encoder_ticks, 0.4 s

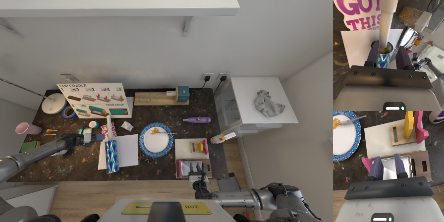R joints 1 47 -95 127 -50 -86 -81, 146 -168 119, 73 1 -68, 1 -100 0, 30. L joints 35 73 -94 81 -15 40 -44, 321 445 89, 19 -71 -67, 18 -65 74, 43. Torso joints 581. Base. Head 0 69. Camera 216 0 864, 36 0 -93, 0 -100 0
2062,2579,963,3497,1479,1069,1127,30,2451,2880,974,2973,1875,2499,1546,43,581,0,0,2048,2048,2830

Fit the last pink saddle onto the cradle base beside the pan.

2115,2702,984,3506,1527,1169,1194,30,2452,2880,974,2974,1874,2498,1546,43,581,0,0,2048,2048,2830
